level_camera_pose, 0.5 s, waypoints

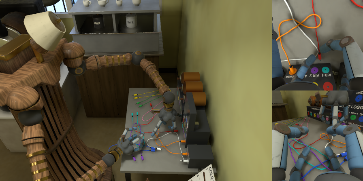R -39 1232 993, 68 6 74, 49 71 -51, 76, tips 0 -48 179, 47 0 179, 0 47 179, -47 0 178. L 172 1260 1091, 0 100 0, -62 0 78, 23, tips 0 21 163, 143 0 160, 0 -21 162, -143 0 160. Base. Camera 1328, -3 64 77, 100 5 0
R490808498568506574549571449076t500500500i500500500m500500500r500500500 L543815523500600500438500578023t500500500i500500500m500500500r500500500 B500500500

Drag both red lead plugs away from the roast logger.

R490808498568506574549570449076 L539828523500600500432500573014t500495499i502500498m500505499r498500498
